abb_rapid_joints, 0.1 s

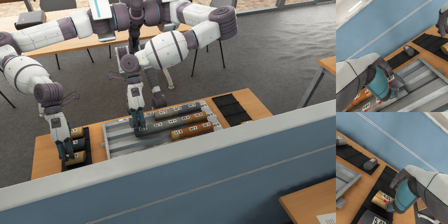R joints 115 80 -87 112 57 -52 45, 737 -455 86, 11 -1 -99, 99 -2 11, 49, tips 21 24 154, 30 92 155, 6 93 155. L joints 136 15 -106 113 54 -81 105, 680 -151 107, 10 -1 -100, -100 1 -10, 41, tips 21 -28 153, 30 -89 155, 6 -90 154. Torso joints 343. Base. Camera 1406 -232 873, -67 21 -71, 31 95 -1
T_ROB_R: MoveAbsJ [115.1,80.0,-87.0,112.5,57.2,-52.1,45.0], vmax, fine, tool0;
T_ROB_R: g_MoveTo 48.7;
T_ROB_R: Set_thumb [21.0,23.5,153.7];
T_ROB_R: Set_index [29.9,92.5,154.7];
T_ROB_R: Set_middle [6.0,92.8,154.5];
T_ROB_L: MoveAbsJ [136.4,14.8,-106.4,113.3,53.9,-80.6,105.2], vmax, fine, tool0;
T_ROB_L: g_MoveTo 41.0;
T_ROB_L: Set_thumb [21.4,-27.9,153.0];
T_ROB_L: Set_index [30.1,-88.9,154.8];
T_ROB_L: Set_middle [6.3,-89.6,154.4];
Set_torso [342.8];
Set_base [0.0,0.0,0.0];

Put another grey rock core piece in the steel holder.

T_ROB_R: MoveAbsJ [114.8,80.0,-86.4,112.6,57.1,-52.5,45.0], vmax, fine, tool0;
T_ROB_R: g_MoveTo 49.1;
T_ROB_R: Set_thumb [20.8,23.4,153.2];
T_ROB_L: MoveAbsJ [135.9,10.0,-105.8,109.5,54.3,-81.6,106.3], vmax, fine, tool0;
T_ROB_L: g_MoveTo 26.3;
T_ROB_L: Set_thumb [24.5,-58.4,145.0];
T_ROB_L: Set_index [29.6,-69.0,149.8];
T_ROB_L: Set_middle [5.8,-78.7,151.2];
Set_torso [339.9];
Set_base [0.1,0.1,0.0];
